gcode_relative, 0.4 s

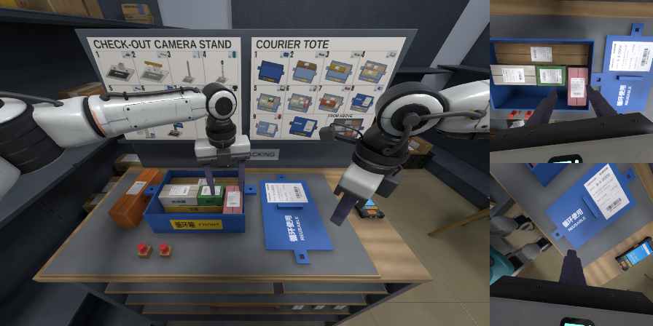R 378 -218 167, 0 0 -100, 68 -73 0, 0. L 498 55 141, 1 0 -100, 17 -99 0, 73. Base. Head 0 38. Camera 156 0 506, 79 0 -62, 0 -100 0

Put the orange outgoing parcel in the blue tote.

T2 G91 G1 X4.4 Y30.8 Z-0.1 A-0.1 B0.4 C16.0 S73.4
